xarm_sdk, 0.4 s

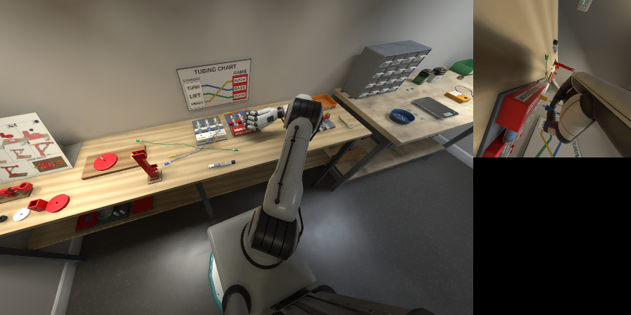R 697 -208 946, 81 51 -30, -53 85 0, 0, tips 25 52 154, 26 79 157, 9 64 89, -14 61 79, -31 59 72. Base. Camera 10 127 1589, 55 -22 -81, -37 -93 0
arm.set_servo_cartesian([696.7, -208.3, 945.8, -179.9, 72.5, -147.7])
arm.set_gripper_position(0)
arm.move_thumb(25.4, 51.6, 154.1)
arm.move_index(25.8, 79.4, 157.0)
arm.move_middle(9.3, 64.3, 88.6)
arm.move_ring(-14.2, 61.1, 79.5)
arm.move_little(-31.0, 59.4, 72.3)
base.move(0.0, 0.0, 0.0)

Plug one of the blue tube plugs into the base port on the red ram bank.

arm.set_servo_cartesian([697.1, -205.5, 945.6, -179.8, 72.4, -147.6])
arm.move_thumb(27.4, 57.8, 151.8)
arm.move_index(27.0, 73.0, 154.3)
arm.move_middle(9.3, 64.4, 88.7)
arm.move_ring(-14.4, 61.6, 79.1)
arm.move_little(-30.4, 59.3, 72.3)
base.move(0.0, -0.1, 0.0)
